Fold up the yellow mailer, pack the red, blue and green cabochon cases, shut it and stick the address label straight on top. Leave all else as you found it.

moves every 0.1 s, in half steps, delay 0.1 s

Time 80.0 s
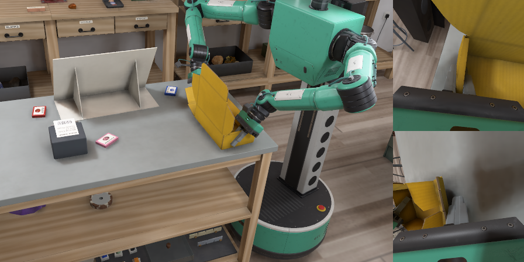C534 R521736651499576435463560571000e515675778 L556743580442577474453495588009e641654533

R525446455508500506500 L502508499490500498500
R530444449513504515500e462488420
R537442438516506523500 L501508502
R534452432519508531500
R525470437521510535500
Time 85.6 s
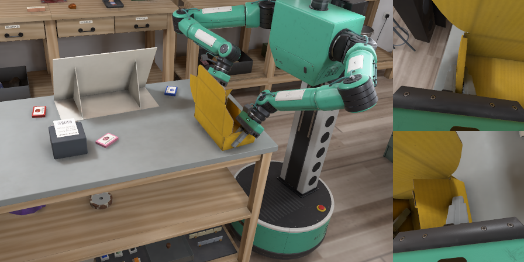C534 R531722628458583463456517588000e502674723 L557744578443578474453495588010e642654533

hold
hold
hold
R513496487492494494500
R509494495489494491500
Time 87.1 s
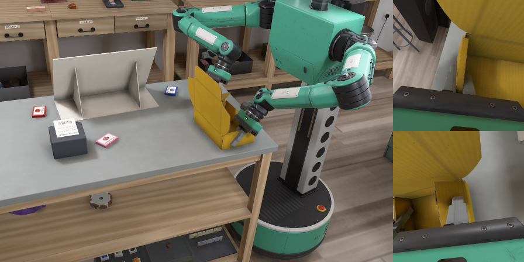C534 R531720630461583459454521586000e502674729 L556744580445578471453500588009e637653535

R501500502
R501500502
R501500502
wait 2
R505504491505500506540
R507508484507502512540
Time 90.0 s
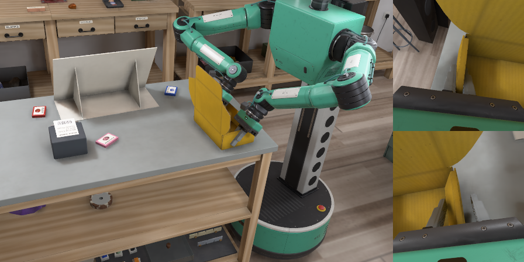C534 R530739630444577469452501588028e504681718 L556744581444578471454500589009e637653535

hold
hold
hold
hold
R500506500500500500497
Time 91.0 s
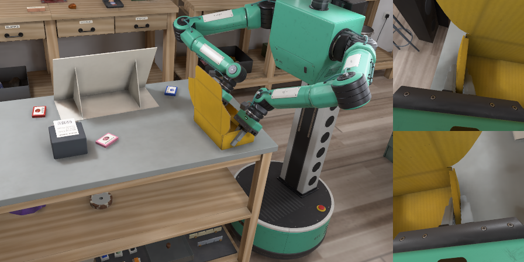C534 R530741631443576469453500588010e504682719 L556744580445579471453500588009e637653535

R500526503
R498528501
R498528501
hold
R497526503
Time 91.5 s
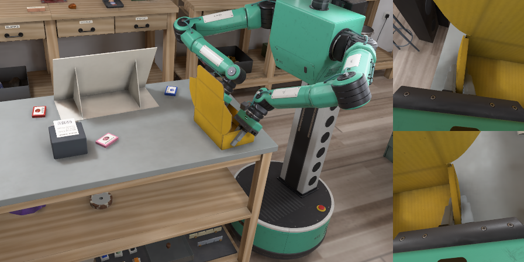C534 R530742631445578470453500588010e504682719 L556744580446579471453500588009e637653535

hold
hold
hold
L500500500500500500500
hold
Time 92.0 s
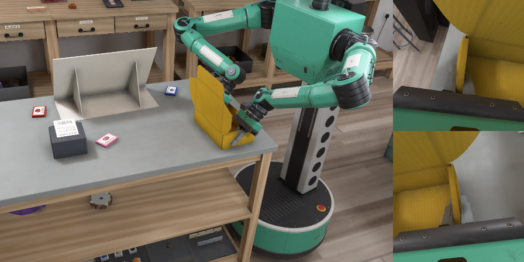C534 R530742631446579471453500588010e504682719 L556744580446579471453500588009e637653535

hold
hold
L500500500500500500500
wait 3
R498512501498500504540 L500500500500500500540
R500502500498500501540 L500500500500500500540
R502498499498500504540 L500500500500500500540
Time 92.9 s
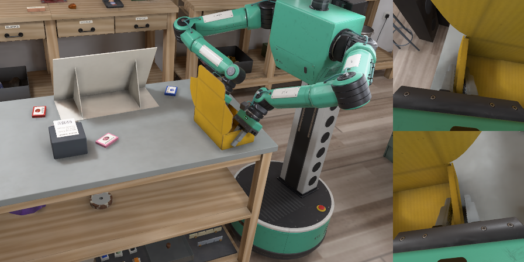C534 R530743631448580471453500588046e504682719 L556744580446579471453500588037e637653535

R499496498497500505534 L498498501500500503540
R499484498497500505500 L499488498496500508525
R498466501 L499472496
R500436503498500504500 L502444499498502504500e516466497
R498416510 L504420499e520442499
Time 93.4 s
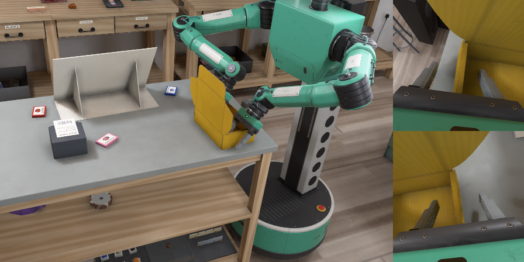C534 R530738631446579471452500588080e504680719 L556740580444577470453500588080e638652535

R497420534503498495500 L516408500500498497500
R493432560510496487500 L524404498502498493500
R490452591515492477500 L540404495505496491500e558432498
R492462611518490472500 L555404491508494485500e572430499
R492468621520488468500 L565404490510494484500e582436502
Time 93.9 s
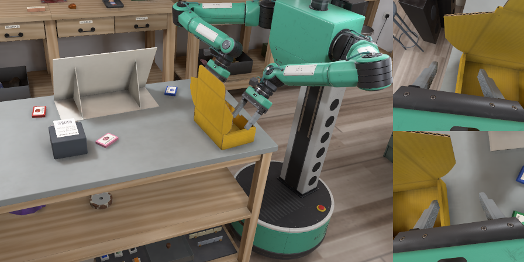C534 R528720646456586475448499586080e502668734 L562715578448581471451500587080e649635534

R493468616520490468500 L569402489511494483500e589442504
R493476592515492474500 L572402487510494481500
R497484562510494481500 L571402485510492481500
R500492531507496489500 L571404485512492480500
L569402486512492480500
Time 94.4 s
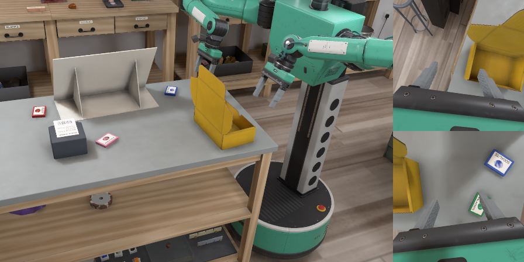C534 R526713670478596484441501581080e508661765 L580689575463590477446499584080e673621535

R500500500 L571402488510494481500e566480513
L566408489509494482500e557480515
L552428493508494485500
L535452495505496491500
L517476496503498495500
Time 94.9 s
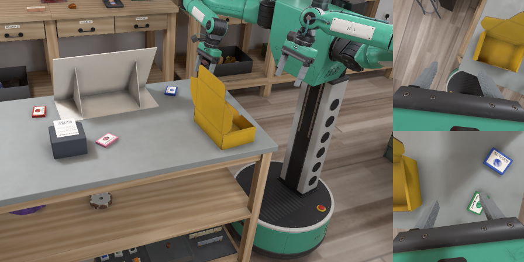C534 R526713670479597485441500581080e508660766 L597665573478596484442500581080e691617538

hold
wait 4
R501498502
L503500500
R500498503
hold
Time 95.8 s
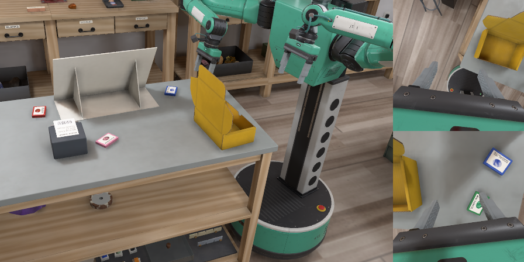C534 R526713670479597485441500581080e508660766 L597665572479597485441500581080e691617538

hold
hold
B499498501
B498494502
B496487504
B494480507
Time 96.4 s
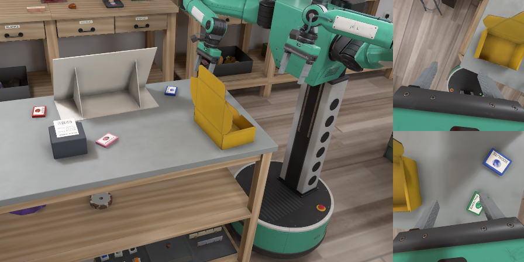C534 R526713671479597485441500581080e507660768 L597665573479597485441499581080e692617541

R501500507 B491472510
B489466512
B487460514
B486455516
L501498502 B485449518
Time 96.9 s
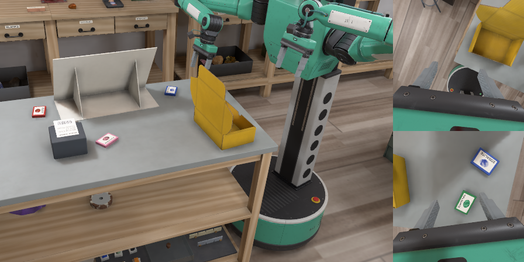C534 R522713682480597484438500579080e500660777 L597665586479597484438500579080e692617557

B483444519
B482440520
B481436522
B480435523
B479433523
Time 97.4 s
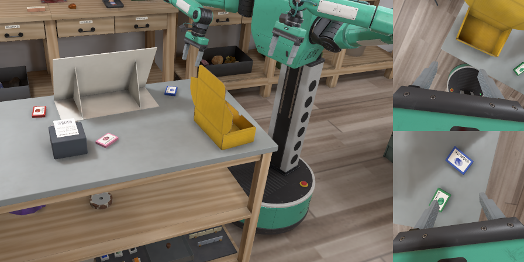C534 R510713704481597482432500573080e479660800 L593665616481597483432500573080e690617598

B479431524
B479428525
B479430524
B479431524
B480433523
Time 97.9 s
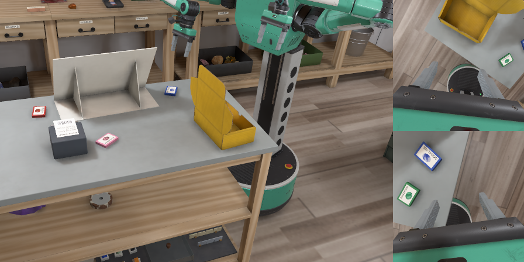C534 R497714726483597481426500567080e460660816 L587665644482597481426500567080e686617630

B481434523
B482439521
B482442520
B483447518
B485451517
